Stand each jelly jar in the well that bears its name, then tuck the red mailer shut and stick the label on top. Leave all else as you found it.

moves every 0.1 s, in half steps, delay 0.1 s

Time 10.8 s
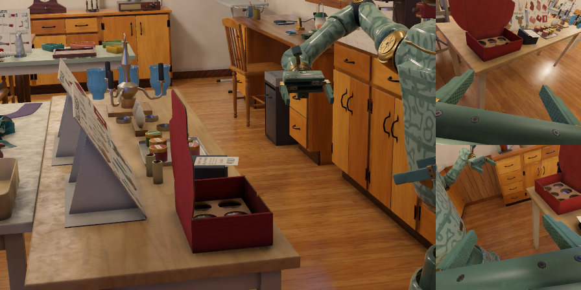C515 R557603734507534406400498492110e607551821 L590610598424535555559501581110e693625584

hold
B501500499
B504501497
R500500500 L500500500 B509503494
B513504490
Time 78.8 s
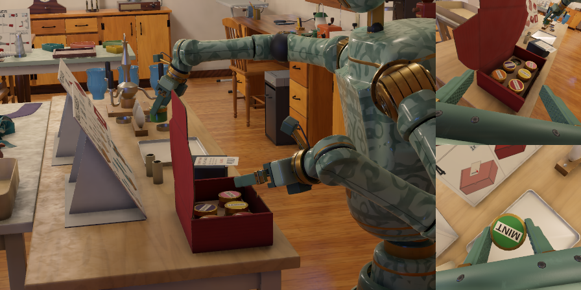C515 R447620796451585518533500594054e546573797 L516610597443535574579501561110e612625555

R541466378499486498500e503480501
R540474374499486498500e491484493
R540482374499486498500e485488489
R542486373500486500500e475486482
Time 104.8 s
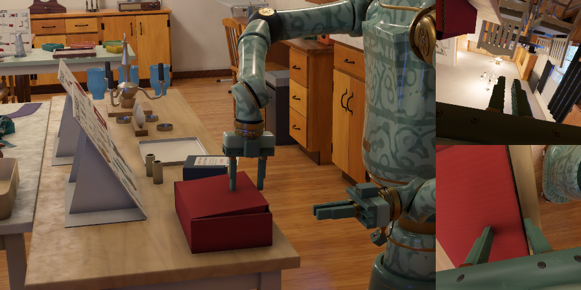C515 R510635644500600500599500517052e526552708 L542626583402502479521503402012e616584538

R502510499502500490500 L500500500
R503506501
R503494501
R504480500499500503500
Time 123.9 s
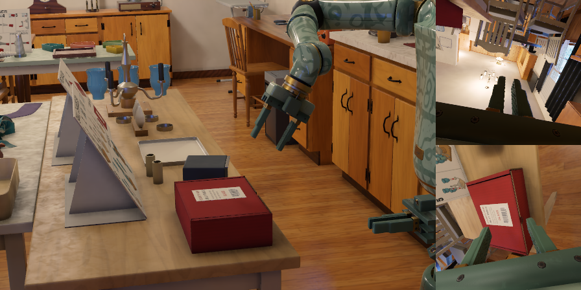C515 R523610658450586491585551515060e556544732 L566626565402502482518503402012e638584518

hold
hold
hold
hold
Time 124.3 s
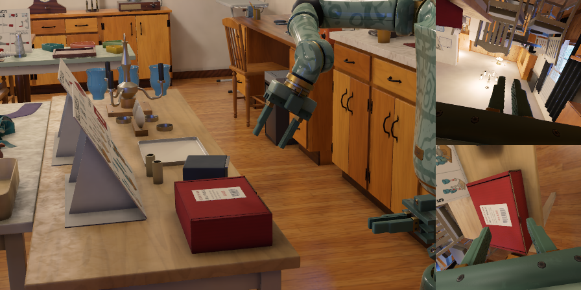C515 R523609659451586491585550515060e556543733 L566626565402502482518503402012e638584518

hold
hold
hold
hold
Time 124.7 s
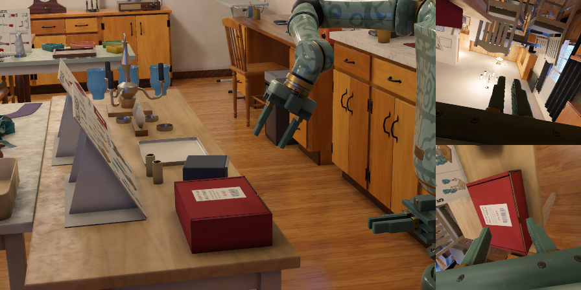C515 R523609659451586491585550515060e556543733 L566626565402502482518503402012e638584518

hold
hold
hold
hold
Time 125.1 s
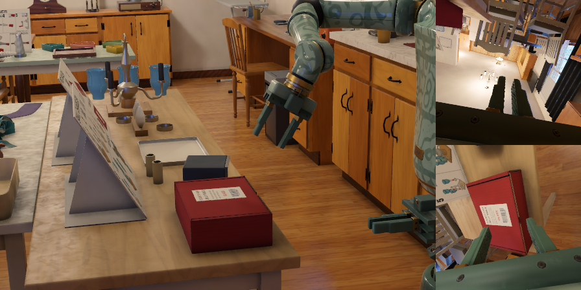C515 R523609659451586491585550515060e556543733 L566626565402502482518503402012e638584518

done
